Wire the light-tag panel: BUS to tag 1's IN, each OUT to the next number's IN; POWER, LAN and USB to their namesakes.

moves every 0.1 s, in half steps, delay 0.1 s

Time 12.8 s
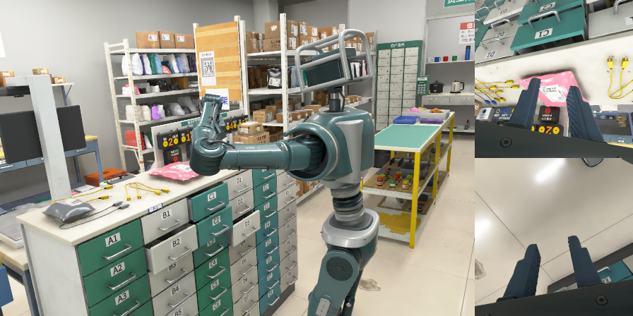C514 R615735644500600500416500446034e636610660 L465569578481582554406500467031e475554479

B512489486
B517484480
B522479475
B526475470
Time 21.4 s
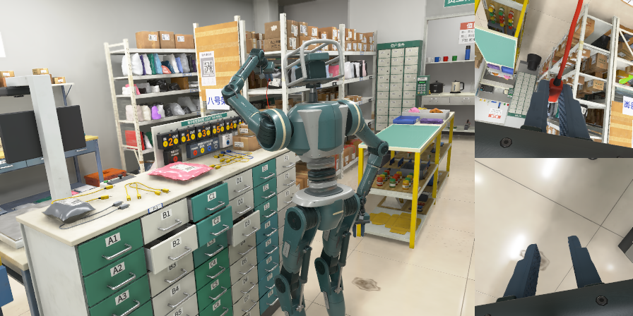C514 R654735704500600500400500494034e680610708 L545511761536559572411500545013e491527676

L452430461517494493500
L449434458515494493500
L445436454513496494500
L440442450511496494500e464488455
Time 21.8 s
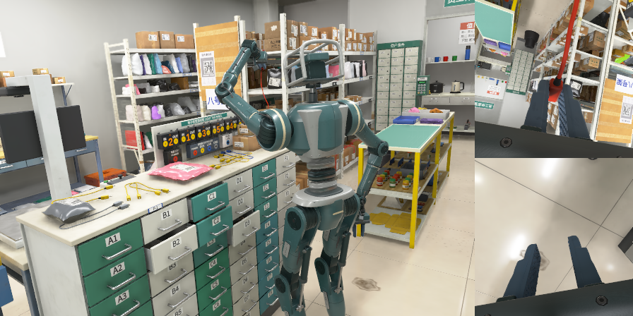C514 R654735704500600500400500494034e680610708 L534495752536548580409500541013e484524668

L427460442510494497500
L415478431506494498500
L407492425501494497500
L406498423500496500500
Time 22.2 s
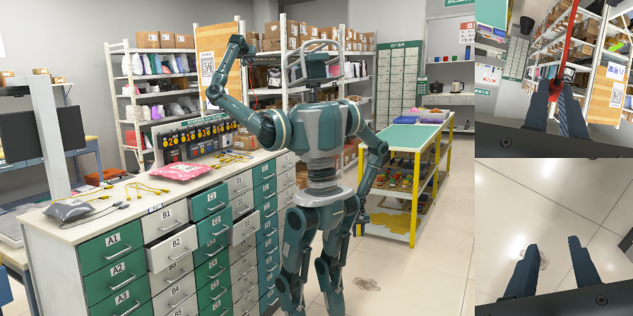C514 R654735704500600500400500494034e680610708 L517487738533542585407500537013e474524657

L406500423500496500500e452522436
L407498425500494500500e460520435
L404498424500494500500e465522438
L406498423500496500500e471520442
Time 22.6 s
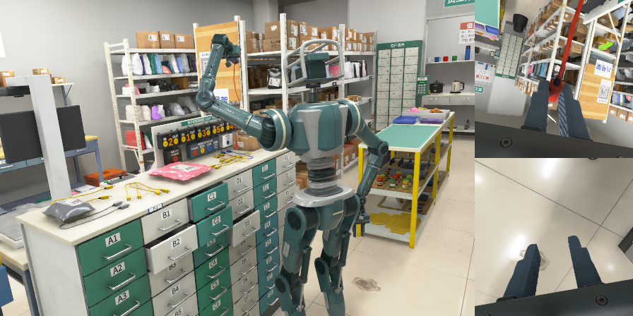C514 R654735704500600500400500494034e680610708 L496486721530541586406500533013e463530643

L404498424500496500500e477518442
L407498425500496500500
L406496423500496500500
L406496423500496500500
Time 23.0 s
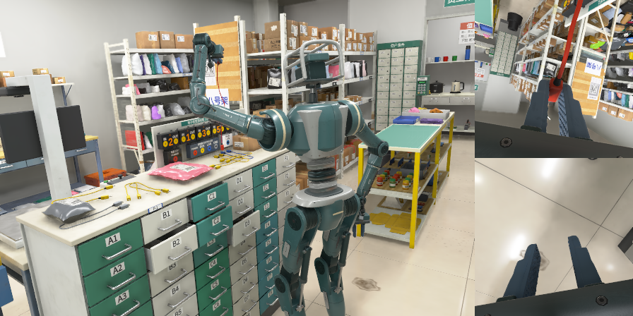C514 R654735704500600500400500494034e681610708 L475486703528540587405500530013e458534630

L409498426500496500500
L413498431500496500500
L424498440500496500500e500494468
L435498449500496500500
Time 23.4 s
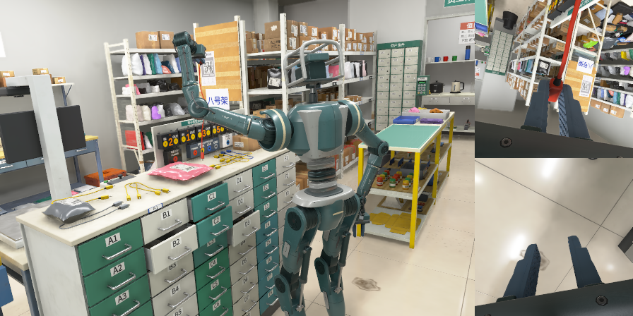C514 R654735704500600500400500494034e681610708 L455486687526540588404500528013e456536622

L444498455
L452498461500498500500
L457498465500498500500
L463498470
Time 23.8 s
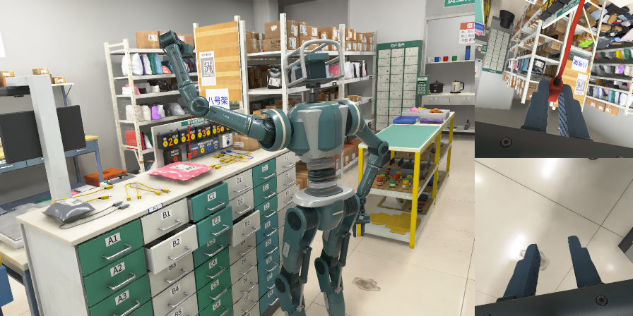C514 R654735704500600500400500494034e681610708 L443485677524540589404500526013e457533618

L474500479500498500500
L483500487
L492500494
L497500499
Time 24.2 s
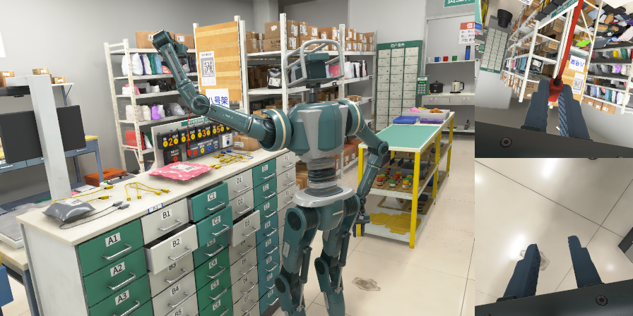C514 R654735704500600500400500494034e681610708 L438485673524539589403500525013e458531617

hold
hold
hold
hold
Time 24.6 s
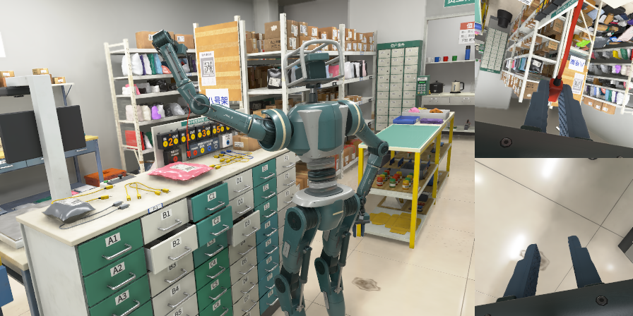C514 R654735704500600500400500494034e681610708 L438485673523539589403500525013e458531617

hold
hold
hold
hold
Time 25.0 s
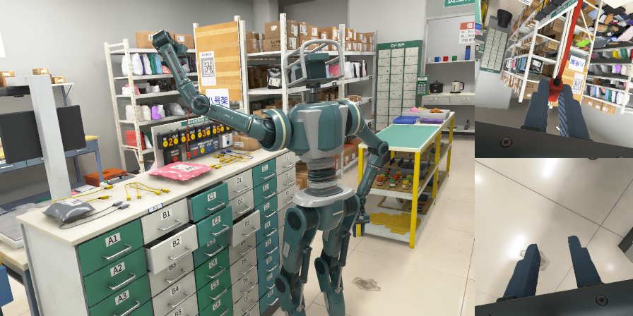C514 R654735704500600500400500494034e681610708 L438485673523539589403500525013e458531617

hold
hold
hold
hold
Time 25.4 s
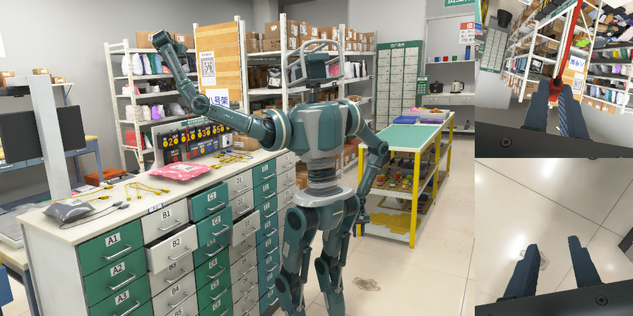C514 R654735704500600500400500494034e681610708 L438485673523539589403500525013e458531617

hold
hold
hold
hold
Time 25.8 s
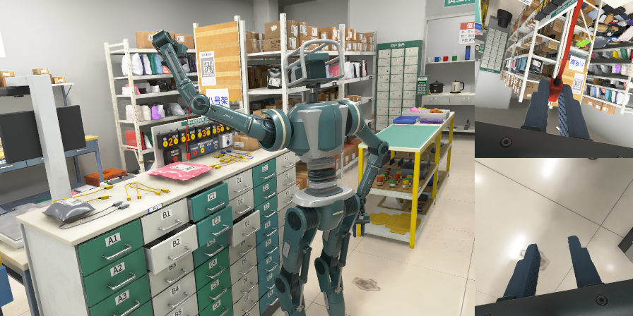C514 R654735704500600500400500494034e681610708 L438485673523539589403500525013e458531617

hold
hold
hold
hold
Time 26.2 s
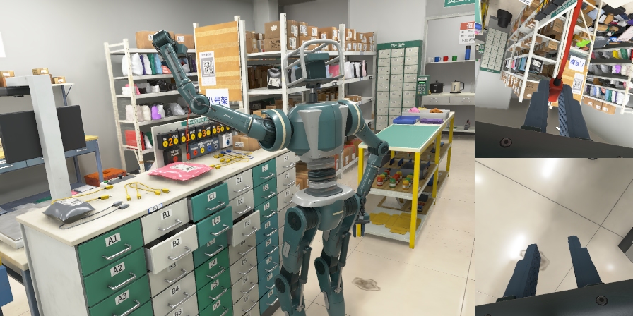C514 R654735704500600500400500494034e681610708 L438485673523539589403500525013e458531617

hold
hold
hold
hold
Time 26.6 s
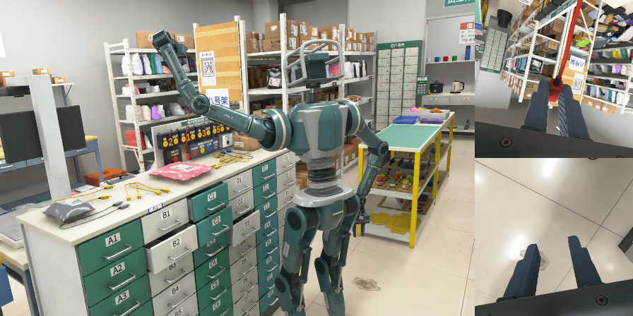C514 R654735704500600500400500494034e681610708 L438485673523539589403500525013e458531617

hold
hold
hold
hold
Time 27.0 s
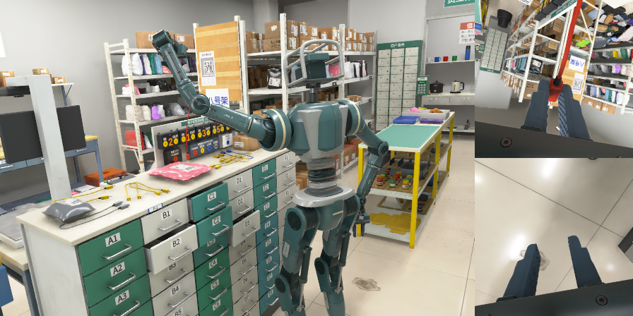C514 R654735704500600500400500494034e681610708 L438485673523539589403500525013e458531617

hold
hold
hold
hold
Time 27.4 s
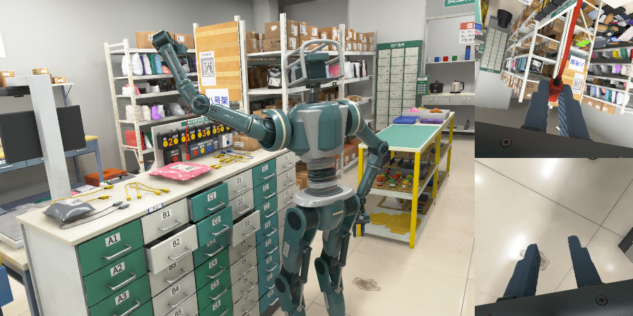C514 R654735704500600500400500494034e681610708 L438485673523539589403500525013e458531617

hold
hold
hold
L501518502492500502500
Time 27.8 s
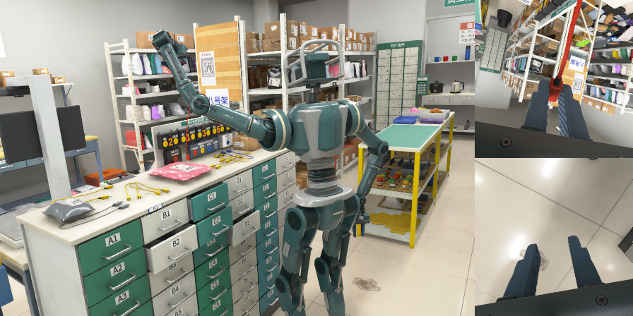C514 R654735704500600500400500494034e681610708 L438485673523539589403500525013e458531617

L504542505485500505500
L511566520481500506500
L520584536480500504500e481552485
L533588557480500504500e484552488
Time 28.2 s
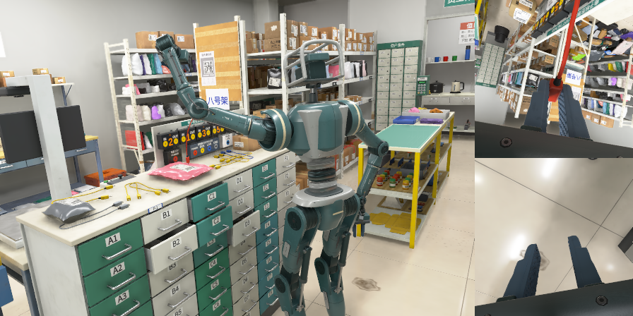C514 R654735704500600500400500494034e681610708 L439496676521550584403499525013e456536616

L542586573480500504500e487542500
L544584578482502504500
L541588575482502504500
L536596566480500504500
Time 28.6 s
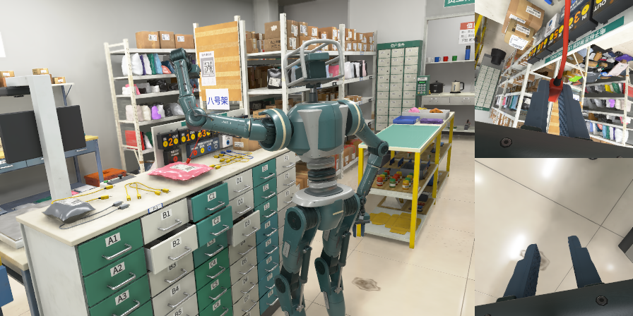C514 R654735704500600500400500494034e680610708 L448516692520562576403500525013e453546615

L530602555478498505500
L525610545477492505500
L518616536475480506500e497522497
L509620527472464505500e498516494
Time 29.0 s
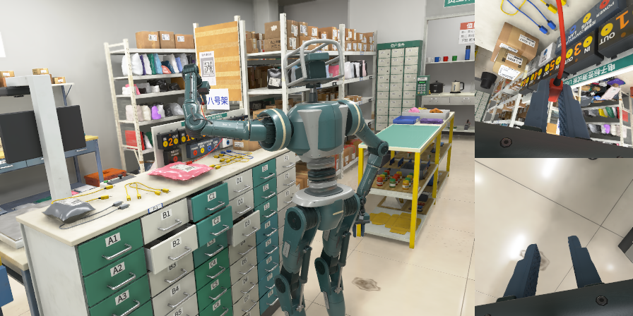C514 R654735704500600500400500494034e680610708 L454539704513575565402500520013e452553618

L502622518473450502500
L499622515477440499500
L500618513480434498500
L500616513487432498500
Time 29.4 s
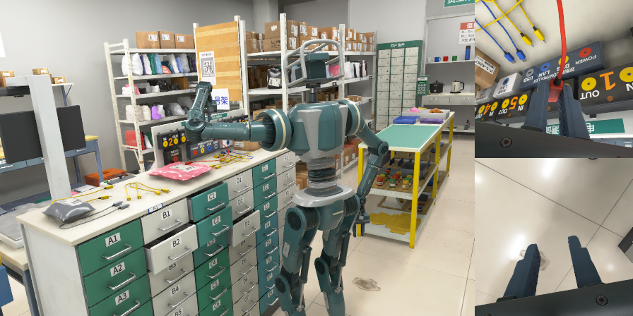C514 R654735704500600500400500494034e680610708 L455566708490586549402500480013e451557617

L498616513496432499500
L499618515500434500500
L495614518502440499500e503528535
L479596528502452499500
